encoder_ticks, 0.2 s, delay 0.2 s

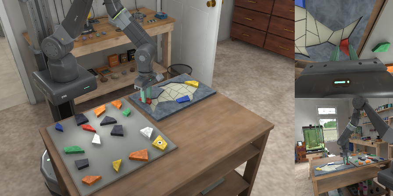R joints -32 47 91 0 42 -160, 506 202 30, 0 0 -100, 21 -98 0, 30. Torso joints 483. Base. Camera 1300 -426 719, -65 52 -56, 64 77 -3
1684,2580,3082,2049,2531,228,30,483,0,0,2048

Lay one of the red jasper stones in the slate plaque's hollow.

1684,2582,3088,2049,2524,228,40,483,0,0,2048
